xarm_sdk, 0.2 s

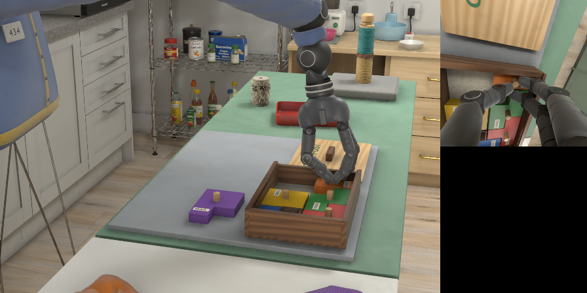R 888 -70 67, 21 -12 -97, 98 2 21, 0, tips 0 -12 175, 15 18 178, -15 4 176. Camera 889 -1516 643, -16 93 -34, 98 17 0
arm.set_servo_cartesian([888.4, -69.7, 67.4, 167.7, 7.2, 89.5])
arm.set_gripper_position(3)
arm.move_thumb(0.0, -11.8, 175.5)
arm.move_index(15.2, 18.3, 178.3)
arm.move_middle(-15.2, 4.1, 175.8)

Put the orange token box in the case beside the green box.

arm.set_servo_cartesian([888.9, -69.2, 78.6, 167.5, 7.2, 89.7])
arm.set_gripper_position(43)
arm.move_thumb(0.0, -15.8, 175.5)
arm.move_index(15.2, 22.3, 178.3)
arm.move_middle(-15.2, 9.1, 175.8)
